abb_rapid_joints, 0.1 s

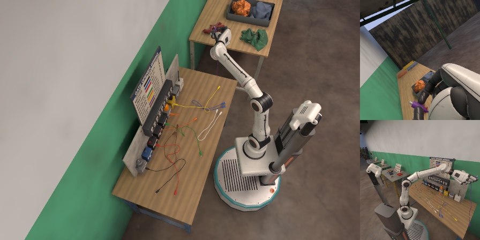R joints 57 8 74 -80 61 127, 307 -693 602, 38 -85 -35, -91 -42 1, 0, tips 25 51 155, 26 79 156, 9 64 89, -15 61 79, -32 60 72. Torso joints 466. Base. Camera 560 721 1819, 2 -50 -87, -100 5 -5
MoveAbsJ [57.1,7.9,74.4,-79.7,61.4,126.8], vmax, fine, tool0;
g_MoveTo 0.0;
Set_thumb [25.4,50.5,154.7];
Set_index [26.1,78.9,155.9];
Set_middle [9.2,64.4,88.6];
Set_ring [-14.8,61.1,79.0];
Set_little [-31.6,59.9,71.9];
Set_torso [466.5];
Set_base [0.0,0.0,0.0];

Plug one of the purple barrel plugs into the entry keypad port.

MoveAbsJ [52.2,1.1,84.0,-81.1,58.9,127.5], vmax, fine, tool0;
Set_thumb [26.4,61.5,149.7];
Set_index [28.1,68.9,149.9];
Set_middle [9.2,64.5,88.6];
Set_ring [-14.2,61.6,79.4];
Set_little [-31.0,59.9,71.9];
